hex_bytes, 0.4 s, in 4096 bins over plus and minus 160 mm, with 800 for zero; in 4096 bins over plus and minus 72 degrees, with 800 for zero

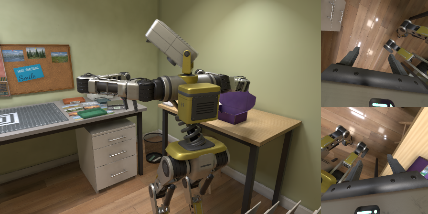R 243 383 1351, -8 100 -3, 30 5 95, 72. L -187 388 1259, 16 98 7, 73 -7 -68, 84. Base. Camera 531, 0 29 96, 100 -1 0

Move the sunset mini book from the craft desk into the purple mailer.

8008008008008008005977FB7FF8048008008003C1C49864932
